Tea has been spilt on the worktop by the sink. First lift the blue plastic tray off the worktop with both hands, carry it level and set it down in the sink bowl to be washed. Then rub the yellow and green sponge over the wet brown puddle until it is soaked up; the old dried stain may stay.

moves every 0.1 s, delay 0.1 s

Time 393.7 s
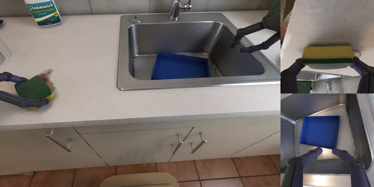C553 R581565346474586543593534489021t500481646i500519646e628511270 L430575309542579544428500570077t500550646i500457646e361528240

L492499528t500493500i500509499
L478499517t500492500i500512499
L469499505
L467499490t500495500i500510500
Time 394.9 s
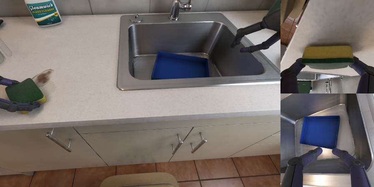C553 R581565346474586543593534489021t500481646i500519646e628511270 L426575305542579544428500569076t500549646i500457647e359531235

L515499531i500504500
L498499530i500505500
L484499524t500495500i500508499
L473499511t500493500i500512499
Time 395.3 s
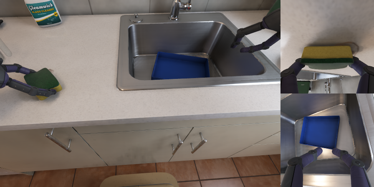C553 R581565346474586543593534489021t500481646i500519646e628511270 L430575317543580543428501570077t500549646i500456647e363525247

L467499496t500492500i500513499
L469499482t500494500i500510499
L477499471t500496501i500507500
L487495477500499500500t500498500i500505500
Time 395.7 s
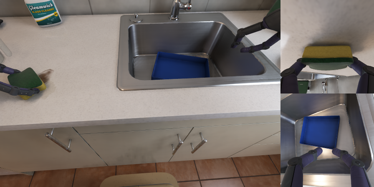C553 R581565345474586543593534489021t500481646i500519646e628511270 L418575314543579544428500570071t500547646i500459646e360529240

L497489497501496500500i500504500
L503484519502493500500t500498500i500504500
L506481533502490500500
L508483541503487499500
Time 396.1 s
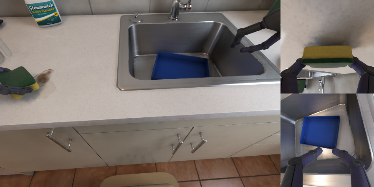C553 R581565346474586543593534489021t500481646i500519646e628511270 L416571316540578548424499565075t500549646i500457647e360530236

L509487547504485499500t500497500i500504499e513482535
L509491549505484499500e516483536
L508494551505483499500i500505500e519486538
L508497547505484499500t500495500i500508500e519490535
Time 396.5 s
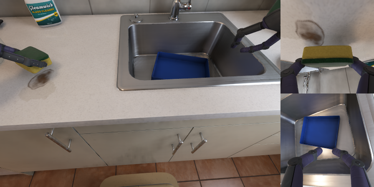C553 R581565345474586543593534489021t500481646i500519646e628511270 L419567335530575559412498548077t500549646i500456646e365523250

L507498542505486499500t500494500i500510500e519493531
L505498529504490499500t500492500i500512499
L502498513t500493500
Lt500495500i500508499
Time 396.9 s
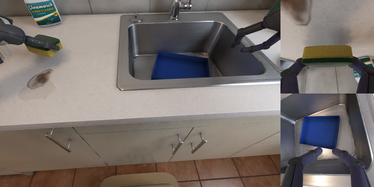C553 R581565345474586543593534489021t500481646i500519646e628511269 L421566350521572566405498532073t500547646i500458647e372519262

L500499498t500497500i500506500
Li500505500
L501499504501498500500t500498500i500504500
L502499514502495500500
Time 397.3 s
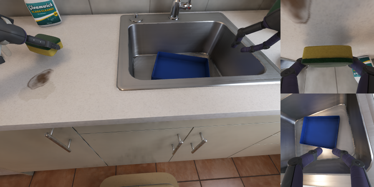C553 R581565345474586543593534489021t500481646i500519646e628511270 L421566351520571567405497532074t500548646i500458647e372519263

L505499525503491500500t500498500i500504499
L506499533503489499500
L508499539504487499500i500504500
L508499545505485499500
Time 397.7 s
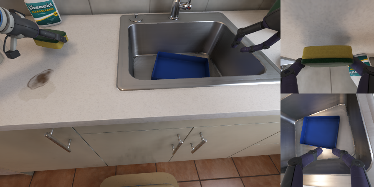C553 R581565345474586543593534489021t500481646i500519646e628511270 L423566362512569571402497520077t500549646i500456646e378518270

L509499548505483499500i500506500
L509499549505483499500t500494500i500510499e549499535
L509499547505484500500t500492500i500513499
L508498545505485500500i500513499
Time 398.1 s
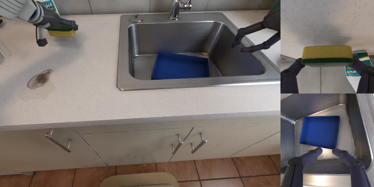C553 R581565345474586543593534489021t500481646i500519646e628511269 L426567382497565576400498497075t500549646i500457646e394518283

L507501538505486500500t500494500i500510499
L505503532505488500500t500496500i500507499
L503508525504492500500t500497500i500505500
L502512516502496500500t500498500i500504500
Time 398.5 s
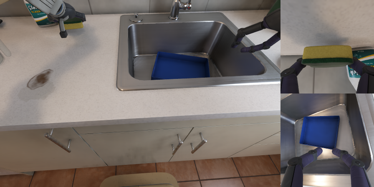C553 R581565345474586543593534489021t500481646i500519646e628511269 L428568398483561577402499479072t500547646i500459646e415521293

L500514508501498500500i500504500
L499512504i500504500
L499508501i500504500
L500502499501500500500t500498501
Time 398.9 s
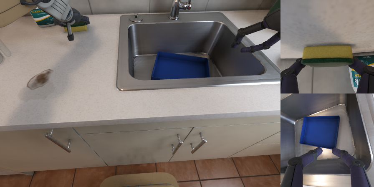C553 R581565345474586543593534489021t500481646i500519646e628511269 L429574402481560577403499477075t500549646i500457647e423527296

hold
Lt500497500
L499499498t500493500i500509499
Lt500491500i500512499
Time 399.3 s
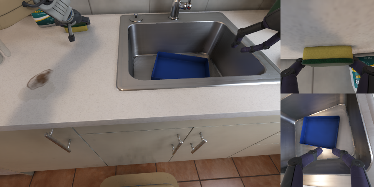C553 R581565345474586543593534489021t500481646i500519646e628511269 L429574403481560578403499477077t500550646i500457647e424527296

hold
Lt500494500i500509499
Lt500496500i500506500
Lt500498500i500504500
